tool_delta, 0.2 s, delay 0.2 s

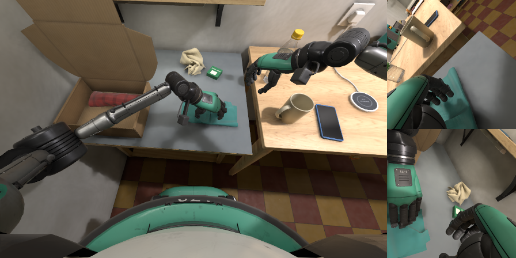R 207 370 350, -5 100 5, -67 -7 74, 30, tips 15 24 124, 21 69 125, 4 70 125, -12 70 122, -28 72 110. L 62 508 317, 2 99 15, -100 2 2, 71, tips 15 -4 125, 21 -90 125, 4 -90 126, -13 -90 122, -28 -91 108. Base. Head 0 55. Camera 543, 0 89 46, 100 0 0

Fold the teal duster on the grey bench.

R500500500500500500499t500500500i500500500m500500501r500500500l499499500 L511500510500497499501t500501500i500500500m500500500r500500500l500500501
